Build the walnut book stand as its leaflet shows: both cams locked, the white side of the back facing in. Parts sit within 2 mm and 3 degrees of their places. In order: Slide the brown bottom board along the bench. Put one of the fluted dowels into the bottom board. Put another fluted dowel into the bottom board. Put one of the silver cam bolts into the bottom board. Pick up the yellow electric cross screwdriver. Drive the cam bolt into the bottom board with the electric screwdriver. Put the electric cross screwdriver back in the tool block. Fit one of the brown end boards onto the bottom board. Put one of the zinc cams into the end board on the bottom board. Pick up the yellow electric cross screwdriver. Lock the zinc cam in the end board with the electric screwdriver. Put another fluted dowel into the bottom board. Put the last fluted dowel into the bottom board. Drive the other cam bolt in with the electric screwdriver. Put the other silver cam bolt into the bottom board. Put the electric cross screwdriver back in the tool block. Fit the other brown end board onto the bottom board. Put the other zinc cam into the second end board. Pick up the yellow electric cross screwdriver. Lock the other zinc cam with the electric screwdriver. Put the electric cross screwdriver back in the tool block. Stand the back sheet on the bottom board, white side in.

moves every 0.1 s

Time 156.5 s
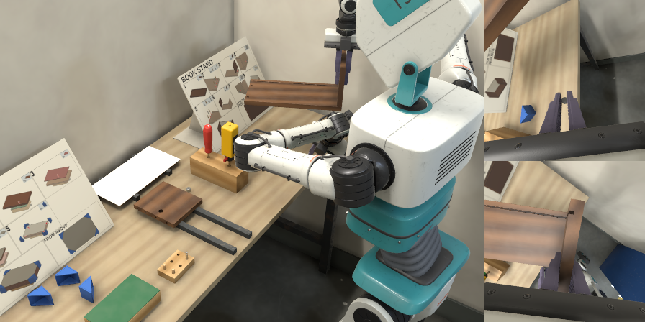C536 R576715649501600498598498479016e649659642 L555763617484580558579545459013e504701535

R466506493501530503500 L495484512500531529500
R464505496501530503500 L495484512499531530500e506465511
R464506499501529503500 L494484512498530530500e507462510
R463506502501529503500 L495484512497529531500
R463506504502529502500 L495484512497528532500
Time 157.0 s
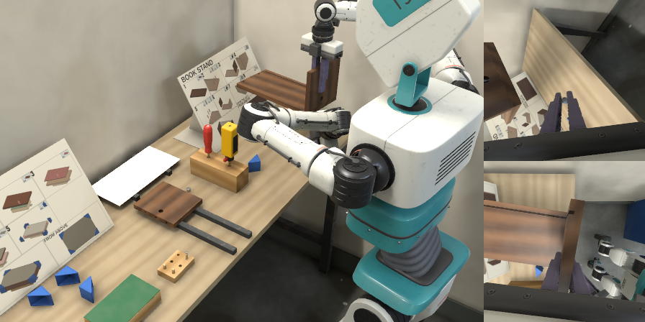C536 R557720647500600496570497429016e631658641 L552755624477571566510570429013e507682541

R463505505502529502500e463494493 L495483512496527532500
R463506505502529502500e463495491 L494484511495526533500
R466505505503527502500e466499491 L494484511495526534500
R479502503504516502500e479500495 L495483511495525535500
R493498502504505502500e493499499 L495483511494524535500e517476506
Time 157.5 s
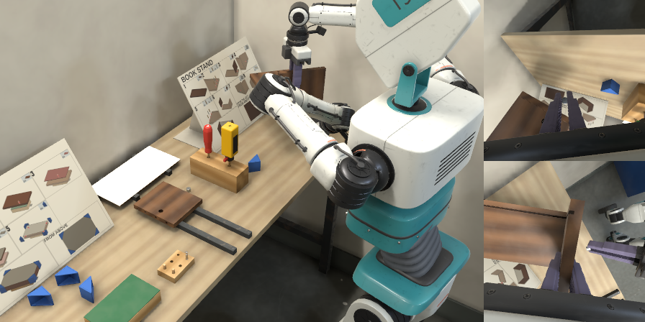C536 R539724649499600496528496404016e613659637 L548746630470561573436544437013e517664545

L495483512493523535500e508492503
L495484512493522536500e503500502
R500498500503500499500 L495484511493521536500e500504501
R500497500504500498500 L495484510493519534500e501502501
R500497500505499499500 L497490506496512522500e501501501
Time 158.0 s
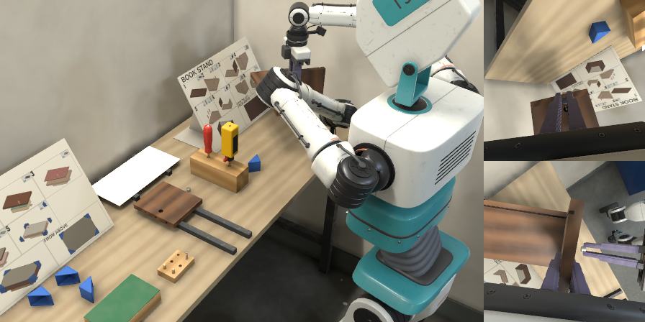C536 R539724649500600497527497404016e613658637 L545737637464550579407481469013e519663546

R500497501505499500500
R501497501
hold
hold
hold
R499496501504500500500
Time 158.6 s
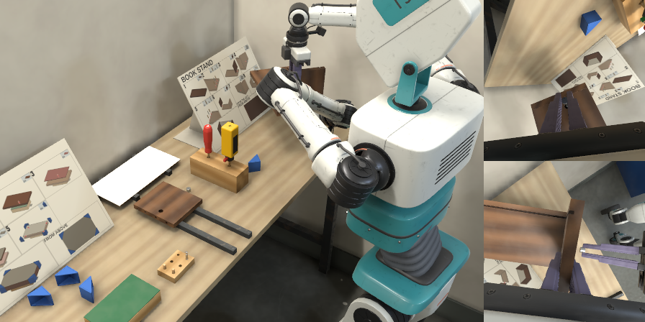C536 R539724649500600499528499404016e614658637 L545737637464548580407474473013e519663546

L500499499
hold
hold
hold
L499497505499500501500
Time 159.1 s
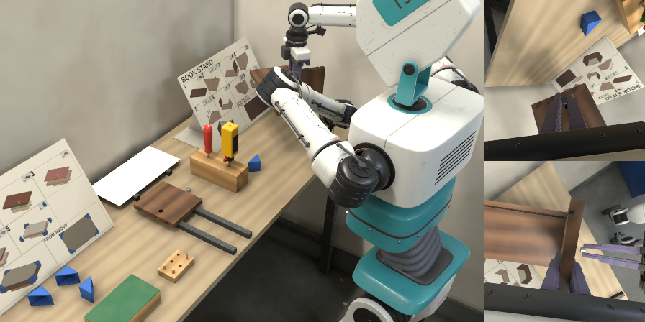C536 R539724649500600500528500404016e613658637 L545736637463548580407474473013e519663546

L498494510
L498493511500500501500
L498494511
L498496510
L498498508e499508502
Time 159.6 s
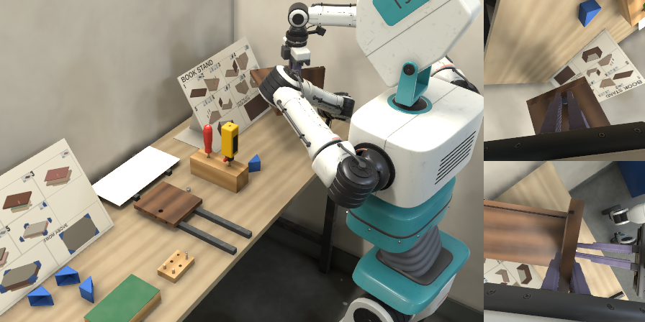C536 R539724649500600500528500404016e613658637 L544734643463548579408473473013e521662547

Le498508501
L499499501
hold
hold
L499500501500499501500
L499500502
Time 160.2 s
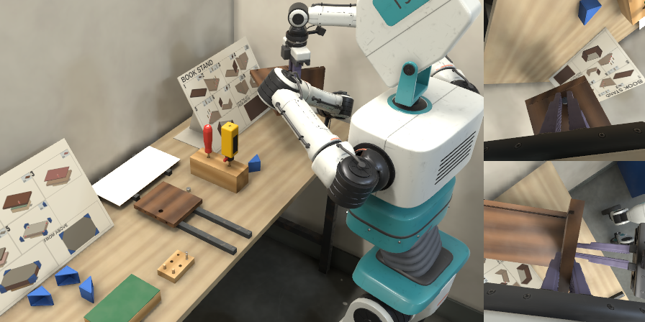C536 R539724649500600500528500404016e613658637 L543734644462548579408473472013e520664547

L500500503
L499500503
L499500503
L499499503
L499499503
